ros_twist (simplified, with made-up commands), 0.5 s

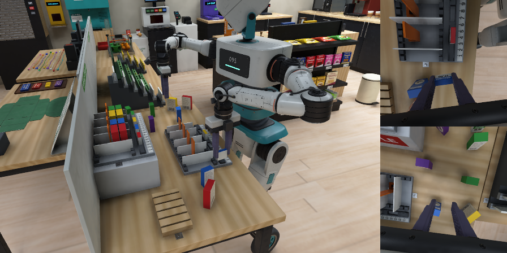R 328 -339 162, 0 0 -100, -24 -97 0, 42. L 362 209 101, 0 0 -100, -100 8 0, 43. Base. Camera 912 887 706, -45 -75 -49, -85 53 -3

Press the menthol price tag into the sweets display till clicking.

right_twist: {linear: {x: 0.000, y: 0.000, z: 0.000}, angular: {x: 0.00, y: 0.00, z: 0.00}}
right_gripper: {position: 0.042}
left_twist: {linear: {x: -0.055, y: -0.138, z: 0.024}, angular: {x: 0.00, y: 0.01, z: -1.45}}
left_gripper: {position: 0.033}
cmd_vel: {linear: {x: 0.000, y: 0.000}, angular: {z: 0.000}}
